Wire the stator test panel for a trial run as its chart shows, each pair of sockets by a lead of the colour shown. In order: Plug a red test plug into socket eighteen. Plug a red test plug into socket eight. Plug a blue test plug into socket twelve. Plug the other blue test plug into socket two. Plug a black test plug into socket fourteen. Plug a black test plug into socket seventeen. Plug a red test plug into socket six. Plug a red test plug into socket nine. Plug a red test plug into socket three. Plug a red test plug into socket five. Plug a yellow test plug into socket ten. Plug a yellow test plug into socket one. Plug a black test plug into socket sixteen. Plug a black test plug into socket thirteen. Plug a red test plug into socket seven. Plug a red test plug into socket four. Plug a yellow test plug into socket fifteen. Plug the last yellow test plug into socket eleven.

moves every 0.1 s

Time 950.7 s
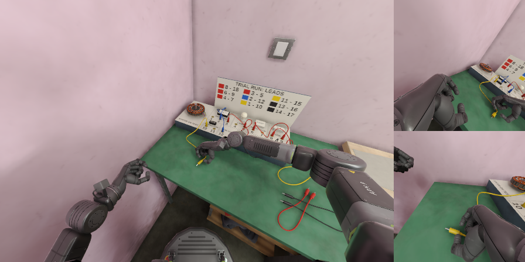C546 R503653339465587465429500570011t518528606i517566608m507543575r490540566l479539560e596591292 L448629314577547544549500413011t518472606i518434608m507457574r490460566l478461559e407624196 E500545

R499503499
R497510498
R496514498e494505501
R497512499
R499508500t500505500i501495500
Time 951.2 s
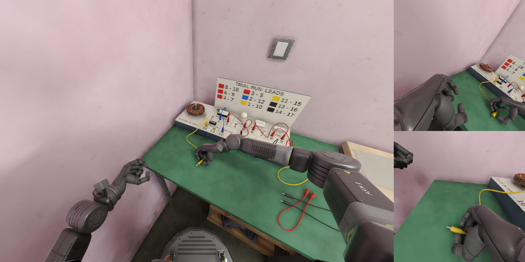C546 R502657339465587465429500571011t518528606i517566608m507543575r490540566l479539560e594592292 L448629314577547544549500413011t518472606i518434608m507457574r490460566l478461559e407624196 E500545

hold
R501502500i501495500
Ri500495500
R501502500i500495500
R500503500t499502500i500495500
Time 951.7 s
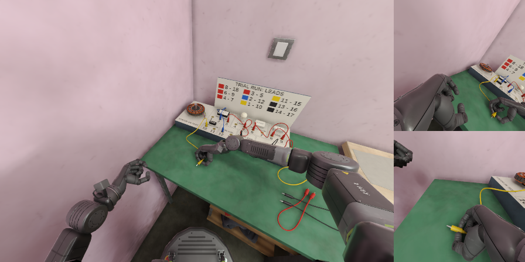C546 R502658339465587465429500571003t518533606i518558608m507543575r490540566l479539560e594593292 L448629314577547544549500413011t518472606i518434608m507457574r490460566l478461559e407624196 E500545

Rt499499500i500499500
Rt500502498i501497498m500500498r500500499l500500499
Rt500506497i501494496m500500497r500500497l501500497
Rt500508497i501492496m500500497
R501502500t500508497i501492496m500500497r500500497l501501497
